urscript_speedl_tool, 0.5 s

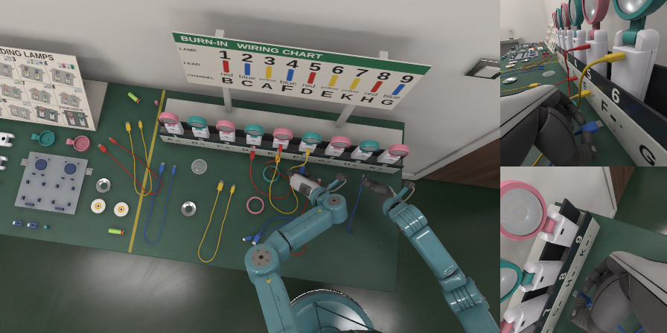R 363 1229 269, -72 33 61, 52 83 17, 1, tips 19 35 107, 18 58 108, 7 45 65. L 183 1324 313, 11 81 58, 98 2 -22, 4, tips 18 -32 107, 18 -59 109, 7 -45 66. Base. Camera 1357, 1 97 24, 100 -1 0

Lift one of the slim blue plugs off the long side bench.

speedl(in_tool([0.000, 0.000, 0.000, 0.00, 0.00, 0.00]), a=5) # right
rq_move(255) # right
set_thumb([0.000, 0.000, 0.000]) # right
set_index([0.000, 0.000, 0.000]) # right
set_middle([0.000, 0.000, 0.000]) # right
speedl(in_tool([0.027, -0.003, 0.017, 0.06, -0.05, -0.04]), a=5) # left
rq_move(255) # left
set_thumb([0.001, -0.002, -0.001]) # left
set_index([0.001, 0.002, -0.002]) # left
set_middle([0.000, 0.000, -0.005]) # left
set_base([0.000, 0.000, 0.000])
